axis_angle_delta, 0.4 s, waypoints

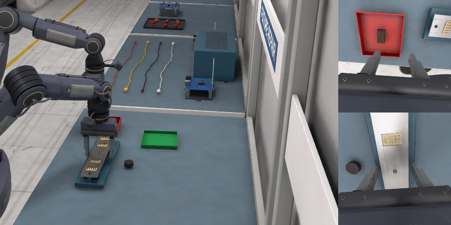R 485 -27 46, 0 0 -100, -98 22 0, 70. L 478 229 127, 0 0 -100, -21 -98 0, 60. Camera 470 -1727 886, 13 92 -38, 99 -13 3

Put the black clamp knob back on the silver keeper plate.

right position: 0.4 -0.1 2.8; rotation: -0.02 0.02 1.00 2.5; gripper: 4.8
